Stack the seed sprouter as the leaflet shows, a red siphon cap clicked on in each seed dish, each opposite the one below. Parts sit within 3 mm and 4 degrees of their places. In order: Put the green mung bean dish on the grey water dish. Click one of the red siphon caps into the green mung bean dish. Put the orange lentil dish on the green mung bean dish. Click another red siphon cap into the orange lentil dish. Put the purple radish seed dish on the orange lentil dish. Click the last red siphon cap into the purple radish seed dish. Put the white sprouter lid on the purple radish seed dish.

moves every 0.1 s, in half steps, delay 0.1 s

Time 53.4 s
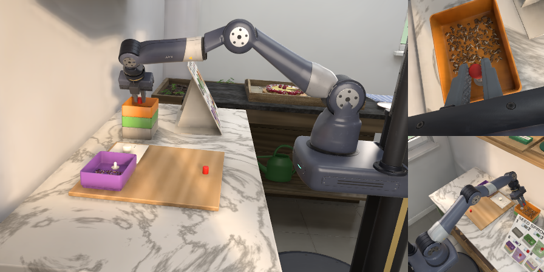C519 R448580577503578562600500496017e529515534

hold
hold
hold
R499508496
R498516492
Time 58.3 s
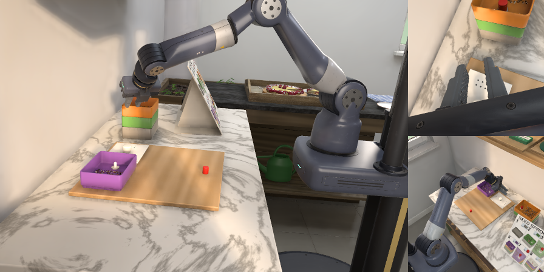C519 R448575532460570559583500556024e544493513

R503508410506462505500
R503512410504462505500
R503514410504462505500
R505516411504462505500
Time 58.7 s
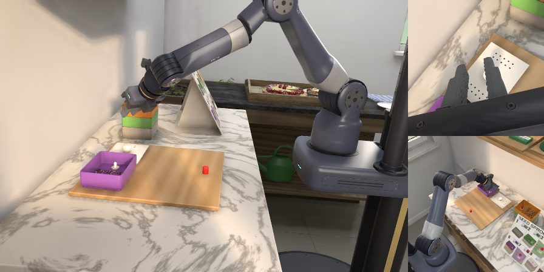C519 R448577512442566547564500577024e549491507

R505520411504462507500
R505522411502462508500
R505526409502462506500
R505526411502462506500
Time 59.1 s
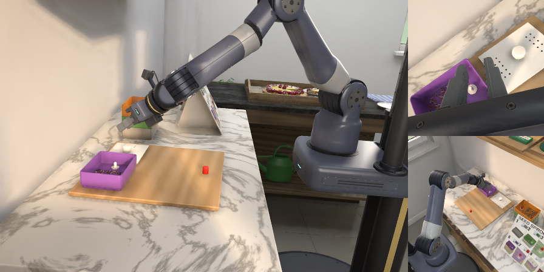C519 R449582495429563533543500590024e550491502

R507524415502466508500
R506518427502470506500
R504514441501474504500
R505512459499482504500
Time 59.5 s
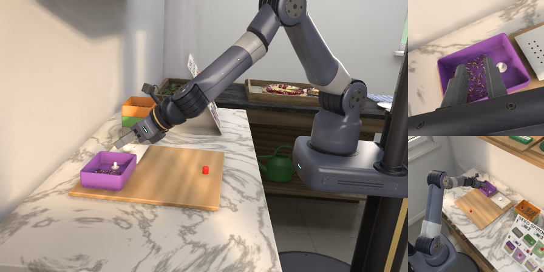C519 R450587476420559514518500598024e550493496

R504508472499488502500
R502502487
hold
hold
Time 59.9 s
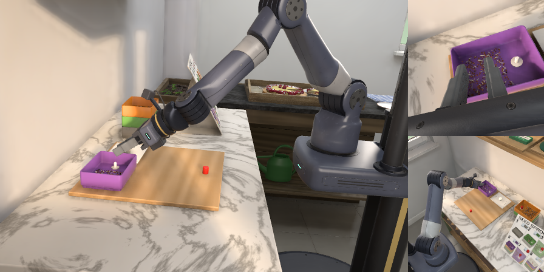C519 R451588472419558510512500599024e550494495

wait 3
R501496504
hold
R501498504
hold
hold
R490504486501498502500
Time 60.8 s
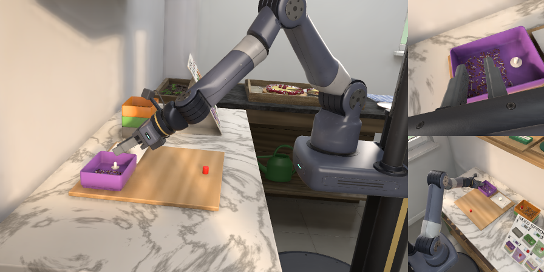C519 R450588472419558510512500599024e550494495

R475510470501496502500
R463516459500496500500
R459518453500496500500
R469526463
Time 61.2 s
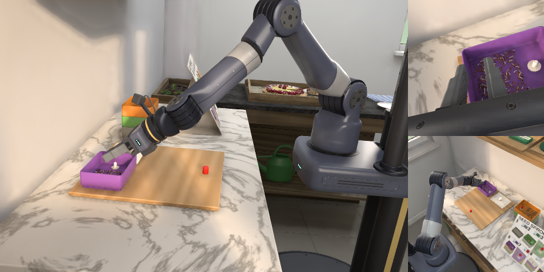C519 R444591465419558508510500599024e547499492

R481532478499498502500
R491534492
R498534499
R501530502
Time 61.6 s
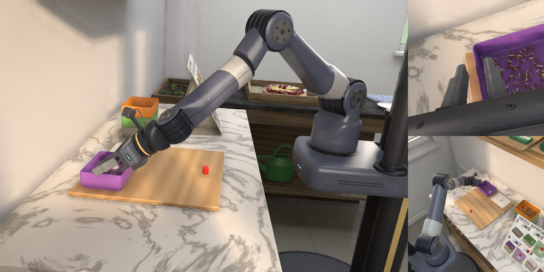C519 R440600461418557507509500600024e542509488

R501524504
R501512504
R502502501
hold
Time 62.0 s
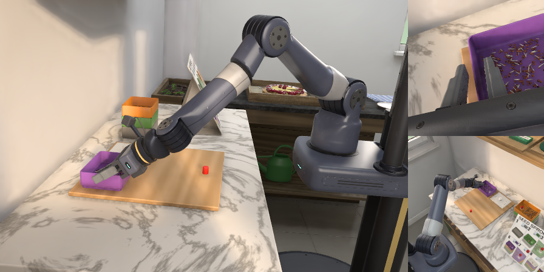C519 R440603461418557507509501600024e541511488

hold
hold
hold
R501498502500500500476
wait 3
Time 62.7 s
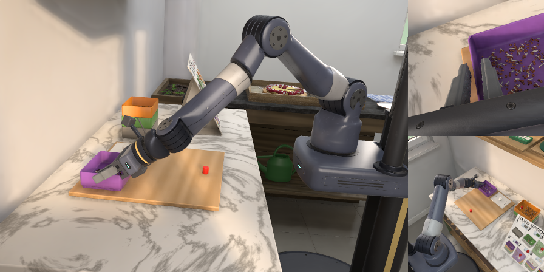C519 R440603461418557507509500600013e541511488

hold
hold
R502484501
R502464501
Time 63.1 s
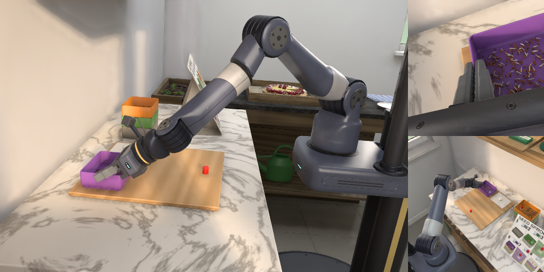C519 R440603461418557507509500600003e541511488

R502440508
R503422518
R505424540
R507440569
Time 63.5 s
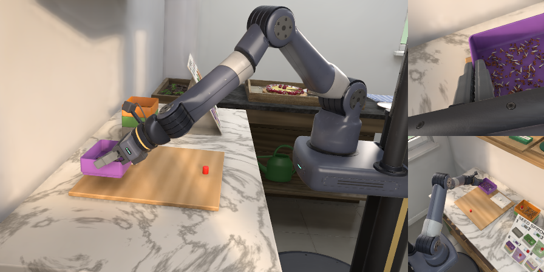C519 R440592463418557507509501600003e544504490

R508454591
R511458603
R513464602
R511464603
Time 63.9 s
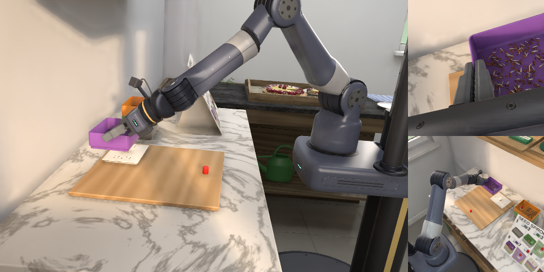C519 R442581480418557507509501600003e549493501

R512466605
R511468603501500498500
R512472605
R512476605
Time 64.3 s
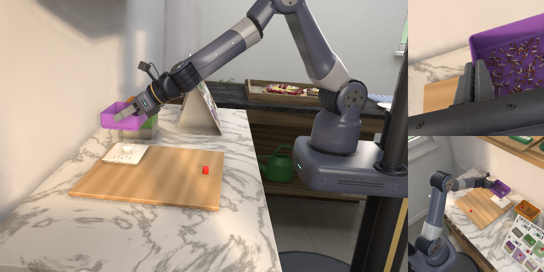C519 R444575502419558507508500600003e553485514

R512480607
R512482605
R514486604
R513490609499500498500
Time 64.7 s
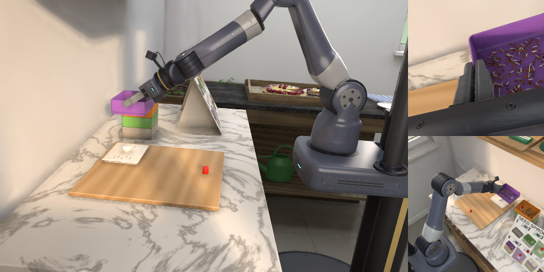C519 R446570525419558507508500600003e557481525

R512494605
R512498599
R511498595502502501500
R511498595
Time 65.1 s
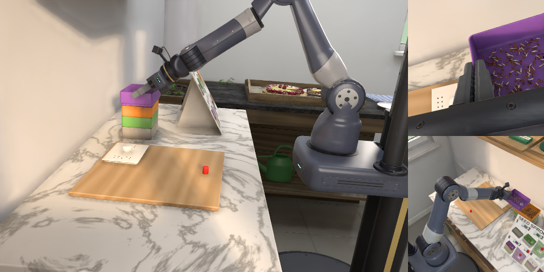C519 R448569550419559506508501600003e559480537

R510498591501500504500
R509498581
R508498564
R507498546
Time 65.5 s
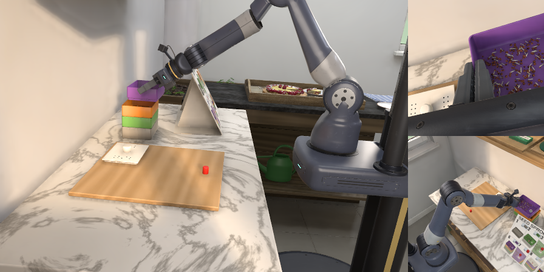C519 R449569566418557506508500600003e559481544

R504498530
R502498514
hold
hold
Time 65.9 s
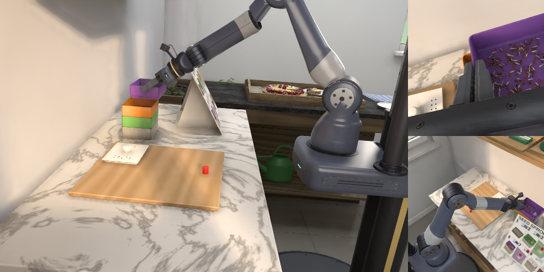C519 R450570574418557506508500600003e559482547

hold
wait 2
R503498497
hold
hold
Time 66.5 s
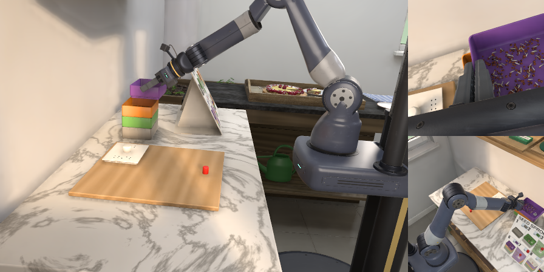C519 R450570573418557507508500600003e559482547

hold
R490500488501498502500
R482502474501496502500
R478504469500496500500
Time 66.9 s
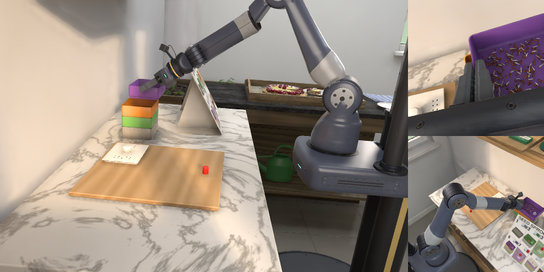C519 R449570571418557506507500600003e558482547

R479506471500496500500
R486510481
R493510490
R499510496
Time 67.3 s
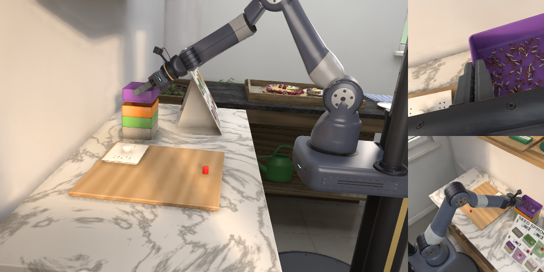C519 R445572566418557504505500600003e555484545

R502512499
R502510501
R502510501
R502510499
